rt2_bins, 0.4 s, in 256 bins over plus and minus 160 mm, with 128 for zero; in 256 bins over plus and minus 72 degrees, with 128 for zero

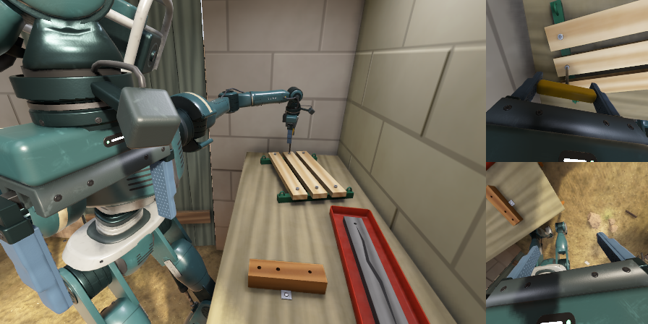R 320 -252 1161, 0 0 -100, 0 -100 0, 110. L 257 740 965, -2 12 -99, 11 -99 -12, 89. Base. Camera 496 -360 1322, -38 83 -41, 91 42 0

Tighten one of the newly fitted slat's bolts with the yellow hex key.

0 128 128 128 128 128 128 0 128 130 128 122 127 126 71 128 128 128
